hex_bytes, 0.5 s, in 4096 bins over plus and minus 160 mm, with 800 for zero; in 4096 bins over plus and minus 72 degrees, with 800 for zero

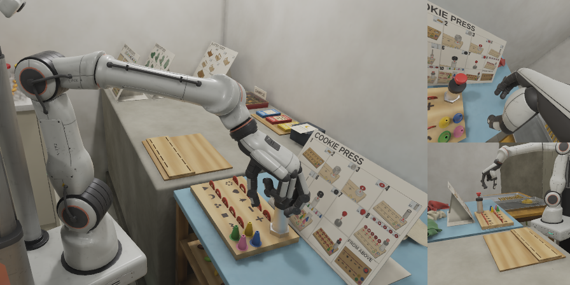R 171 490 687, 2 100 -6, 94 -3 -33, 60, tips 21 26 177, 33 107 178, 9 107 178, -14 57 94, -30 55 84. Base. Camera 1520, 2 44 90, 100 -6 0

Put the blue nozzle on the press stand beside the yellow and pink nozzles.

done
